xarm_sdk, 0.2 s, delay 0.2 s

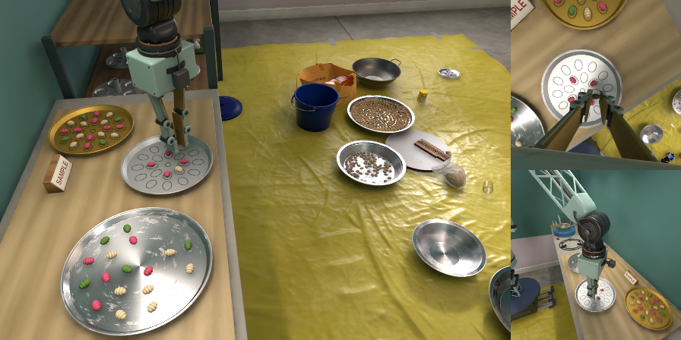R 710 646 68, 0 0 -100, 72 -69 0, 20. Camera -53 538 658, 73 -8 -68, -11 -99 0
arm.set_servo_cartesian([709.8, 645.9, 68.3, -179.9, 0.2, 46.3])
arm.set_gripper_position(95)

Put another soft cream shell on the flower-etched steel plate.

arm.set_servo_cartesian([709.8, 646.7, 56.1, -180.0, 0.1, 46.3])
